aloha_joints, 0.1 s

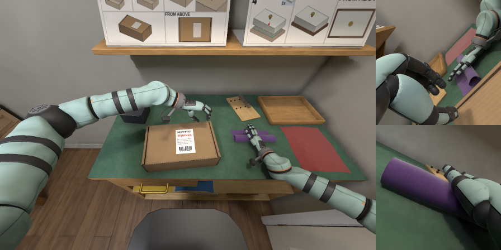R joints 12 64 -40 110 -25 -36 129, 490 -299 -26, 51 31 -80, 86 -19 47, 24, tips 47 87 62, 22 120 81, 3 128 87. L joints 79 42 -69 91 126 -40 -33, 494 -61 145, 2 -39 -92, -3 92 -39, 29, tips 12 -19 104, 18 -60 105, 3 -60 105. Torso joints 222. Base. Head 0 43. Camera 152 0 538, 62 0 -79, 0 -100 0
[1.377, 0.725, -1.210, 1.597, 2.200, -0.696, -0.574, 0.35, 0.012, -0.019, 0.104, 0.018, -0.060, 0.105, 0.003, -0.060, 0.105, 0.216, 1.122, -0.706, 1.911, -0.435, -0.622, 2.251, 0.30, 0.047, 0.087, 0.062, 0.022, 0.120, 0.081, 0.003, 0.128, 0.087, 0.222, 0.000, 0.000, 0.000, -0.002, 0.751]

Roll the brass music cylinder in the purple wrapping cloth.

[1.378, 0.722, -1.209, 1.591, 2.204, -0.699, -0.576, 0.36, 0.013, -0.019, 0.104, 0.018, -0.059, 0.105, 0.003, -0.060, 0.105, 0.241, 1.106, -0.712, 1.873, -0.433, -0.595, 2.246, 0.30, 0.046, 0.087, 0.062, 0.023, 0.120, 0.081, 0.004, 0.129, 0.086, 0.221, 0.000, 0.000, 0.000, -0.003, 0.751]
